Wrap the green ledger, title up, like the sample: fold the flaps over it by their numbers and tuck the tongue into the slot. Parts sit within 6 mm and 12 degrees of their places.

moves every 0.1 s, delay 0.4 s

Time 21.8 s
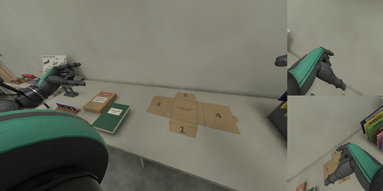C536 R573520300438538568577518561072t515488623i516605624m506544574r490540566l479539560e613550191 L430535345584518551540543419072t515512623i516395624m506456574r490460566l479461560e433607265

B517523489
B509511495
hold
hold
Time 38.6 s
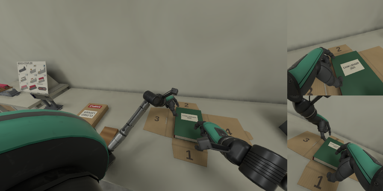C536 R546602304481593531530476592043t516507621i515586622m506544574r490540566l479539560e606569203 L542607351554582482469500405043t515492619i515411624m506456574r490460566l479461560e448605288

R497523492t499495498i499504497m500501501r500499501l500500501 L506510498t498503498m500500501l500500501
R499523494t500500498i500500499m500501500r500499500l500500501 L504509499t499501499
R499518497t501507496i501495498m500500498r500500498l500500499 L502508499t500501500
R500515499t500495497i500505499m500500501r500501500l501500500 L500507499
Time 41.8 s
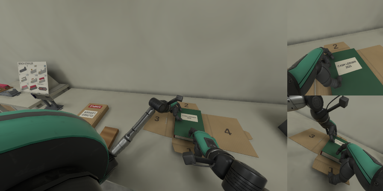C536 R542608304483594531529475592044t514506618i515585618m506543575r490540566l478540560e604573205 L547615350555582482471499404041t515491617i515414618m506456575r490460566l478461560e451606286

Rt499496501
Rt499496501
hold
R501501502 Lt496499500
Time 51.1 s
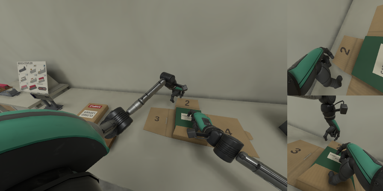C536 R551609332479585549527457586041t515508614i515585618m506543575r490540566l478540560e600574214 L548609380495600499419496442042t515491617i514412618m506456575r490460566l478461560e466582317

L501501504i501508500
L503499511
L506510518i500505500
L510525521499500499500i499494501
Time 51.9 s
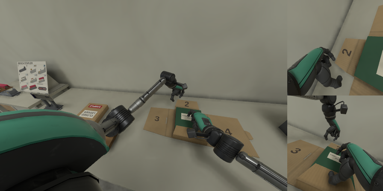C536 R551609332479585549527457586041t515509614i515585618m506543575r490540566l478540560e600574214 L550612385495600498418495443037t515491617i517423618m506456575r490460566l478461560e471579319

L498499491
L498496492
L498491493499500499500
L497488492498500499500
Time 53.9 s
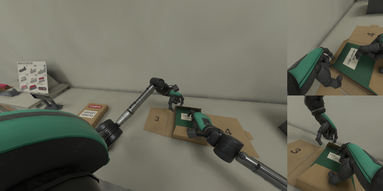C536 R551609332479585549527457586041t515509614i515585618m506543575r490540566l478540560e600574214 L542608357515595471418496443041t515491617i516416618m506456575r490460566l478461560e453593308

R501507500 L500509497
R501506500 L500508499
R501504500 Li500502500
R501502500
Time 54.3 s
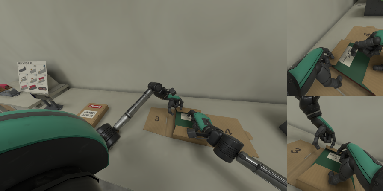C536 R551609332479585549527457586041t515509614i515585618m506543575r490540566l478540560e600574214 L541612353518593467418495443041t515491617i515414618m506456575r490460566l478461560e451595305

hold
Rt496492500
hold
Li499501501
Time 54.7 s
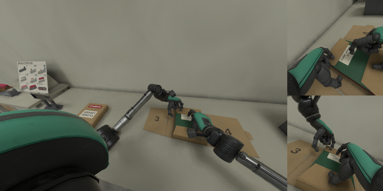C536 R551609332479585549527457586042t515508614i515585618m506543575r490540566l478540560e600574214 L541613353518593467418495443041t515491617i516415618m506456575r490460566l478461560e450595305

Rt497493500
R505503500498500500500t498488504i501503507
R510503500495500501500t498480505i501510507 Li499500500
R514503500493500501500t498475505i500513506
R515506500493500502500t495474500i500512501
R516509499492500502500i500510498
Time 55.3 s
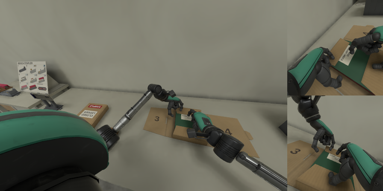C536 R552609332479585549527457586044t516506615i515587620m506543575r490540566l478540560e600573214 L541613353518593467418496443041t515491617i515415619m506456575r490460566l478461560e450595305

R516511499491500502500t488481494
R516510500490500501500
R517510501490499501500t486491497
R517509501491499501500t488497498
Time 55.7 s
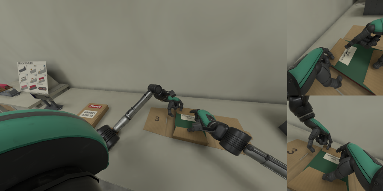C536 R557608332476588541529466590066t527492623i515602625m506543575r490540566l478540560e603567216 L541613352518593467418496443041t515491617i515415618m506456575r490460566l478461560e451595305

R517508502491499502500t489501500e503483507
R513507503491499502500t492504501 Li499500501
R510506506491499502500t495505502
R505505507492500502500t498504502
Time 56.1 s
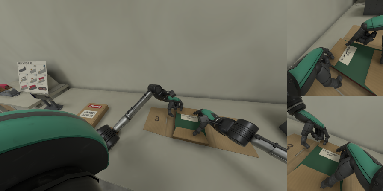C536 R562610332473592528530481593081t521477619i515603625m506543575r490540566l478540560e604561218 L541613352518593467418496443041t515491617i515415618m506456575r490460566l478461560e450595305

R504504508493500502500t499504502
R502503506t499503501 L497500501500499501500i500499500
R502502504498500500500t499502501 L493494502501497502500
Ri499505498 L484487504503494503500
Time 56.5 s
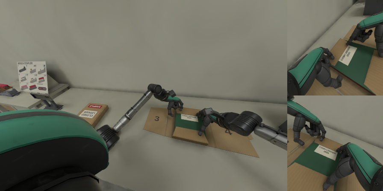C536 R566612333469594515531495595079t517479619i515603625m506543575r490540566l478540560e603555223 L541613352518593467418496443041t515491617i515415618m506456575r490460566l478461560e450595305

R500503501t498500500i499506498 L475482505505491504500
Ri499506498 L464487504506490506500
Ri499506498 L455495503507489509500
L449502502508490510500
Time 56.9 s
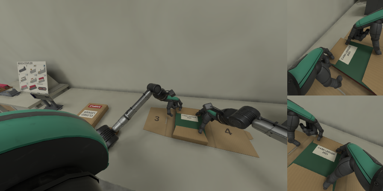C536 R567612334468594512531498595077t517480619i516602625m506543575r490540566l478540560e602555225 L537610353517594470421495439041t515491617i515414618m506456575r490460566l478461560e448595305

Rt498501500i498503499 L446504500508490511500
Rt498502500 L445506499508490511500
L446507499507490510500
Rt499503501i499501500 L452509500506489508500
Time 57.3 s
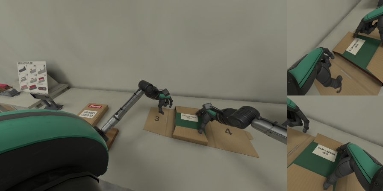C536 R567612334468594512531498595080t516480619i516607623m506543575r490540566l478540560e602555225 L520608355511598482431494428041t515491617i515414618m506456575r490460566l478461560e434593302

Ri499500500 L462511501505489506500
Ri499499500 L474518502504490503500
Rt498503501i499499501 L485525502502491501500
Ri499498501 L493526501501494500500
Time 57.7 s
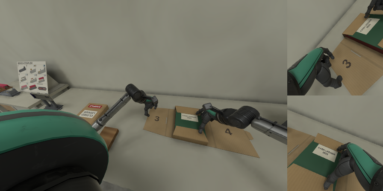C536 R567612334468594512531498595080t516481619i515609623m506543575r490540566l478540560e602555225 L498610355500600493443494418041t515491617i515414618m506456575r490460566l478461560e419591293

L498521501
Rt498502501i499497501 L500515500
L500511500
Ri500497501 L500507499
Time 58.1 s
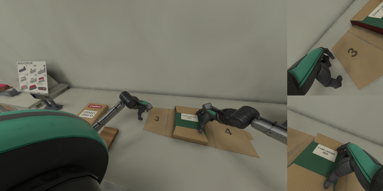C536 R567612334468594512530498595079t515482619i515608623m506543575r490540566l478540560e602555225 L490618355499600497454497411041t515491617i515414618m506456575r490460566l478461560e415593285

Rt498501500i500497501 L499507499
Ri500497501
Ri499497501 Lt500501500i501500501
hold
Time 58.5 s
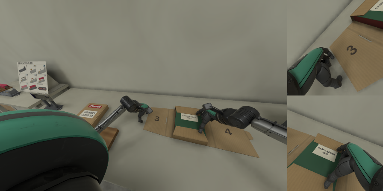C536 R567612335468594512531498595078t515483620i515607623m506543575r490540566l478540560e602555226 L490622356499600498454498411041t515491617i515414618m506456575r490460566l478461560e415593284

Ri499496501
R500503500 L501506500
R500506500 L504504500
R500508500 L507502499t499501501
L509501498i501500502
L509501498
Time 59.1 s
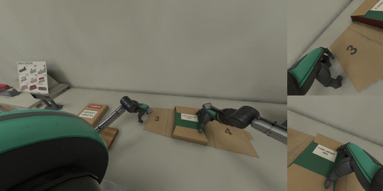C536 R567612335468594512531498595077t515483619i515606623m506543575r490540566l478540560e602555226 L490622356499600499454498411041t515492617i515415618m506456575r490460566l478461560e415593283

L507500498t500499500
Ri500496501 L505498498i502498501
L504496498499501498500i503498500
Ri500495501 L504494499501502495500
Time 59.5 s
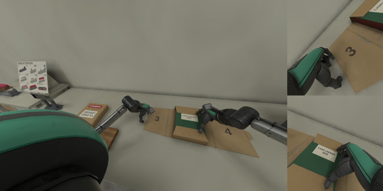C536 R567612335468594513531497595078t515482619i515606623m506543575r490540566l478540560e602555226 L493622356499600498455498411042t514493618i514416619m506456575r490460566l478461560e417594285

Ri500493502 L503494498504502490500
Ri500492502 L503494497505501485500i504498500
Ri501490503 L502495497505500482500i504498500
Ri501489503 L503496498505499480500
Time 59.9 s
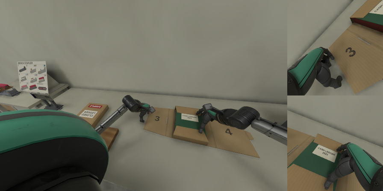C536 R567612335469594513531497595078t514481619i515606623m506543575r490540566l478540560e602555225 L493620355500600498456498410041t515492618i513415619m506456575r490460566l478461560e417594285

R499508499498499501500i501487503 L503498498504497480500i504499500
Ri501486503 L504499497504495480500
L505499497503494481500i504499500
Ri501487503 L505499497502494481500
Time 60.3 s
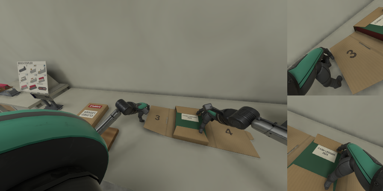C536 R567612335469594513531497595078t514481619i515605623m506543575r490540566l478540560e603555225 L493618355523597506458515410041t514492618i514415618m506456575r490460566l478461560e414596272

L506499498501494481500
L506499498498493482500
L505496499493492484500i502501501
L505492500489493487500i501501501
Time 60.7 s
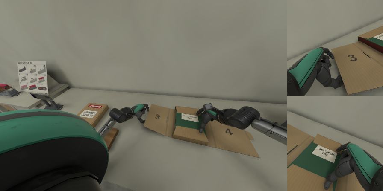C536 R567612335468594514531496595077t514481619i515604624m506543575r490540566l478540560e602555225 L494617354547587513473529408042t514492618i516413618m506456575r490460566l478461560e416599258

L506485501487495490500i500502501
L509478500487497493500
Ri500488503 L516471498490502496500
L523466495494507499500t501500500i498500500
